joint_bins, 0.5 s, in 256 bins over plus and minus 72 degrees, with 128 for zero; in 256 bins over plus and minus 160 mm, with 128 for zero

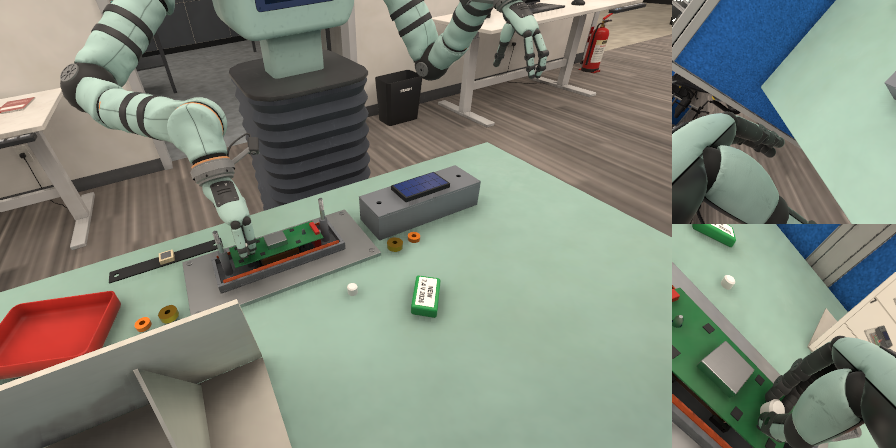R joints 28 51 -40 98 49 -70 65, 503 -279 904, 0 0 -100, 100 1 0, 9, tips 13 27 104, 18 48 106, 4 49 104. L joints 17 17 18 128 75 -140 54, 414 328 1054, 0 0 -100, -100 0 0, 81, tips 13 10 103, 18 -89 104, 3 -90 105. Torso joints 358. Base. Camera 1010 -301 1293, -75 27 -60, 40 91 -9

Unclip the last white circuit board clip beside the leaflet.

129 130 129 131 131 125 129 0 128 132 126 128 125 127 128 126 127 128 128 128 128 128 128 128 255 128 128 128 128 128 128 128 128 128 128 128 128 128
